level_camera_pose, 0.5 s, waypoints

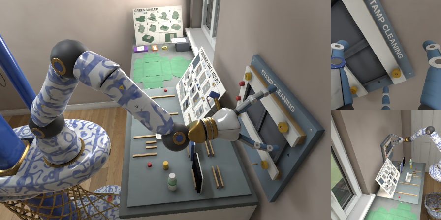R 251 409 413, 96 0 27, 23 -50 -83, 142, tips 0 -91 141, 79 45 141, -80 46 140. Base. Camera 801, -3 67 74, 100 4 0
R563602353596500527523450417142t500500500i500500500m500500500 B500500500

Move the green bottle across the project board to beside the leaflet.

Rt500499499m499500499 B453446502
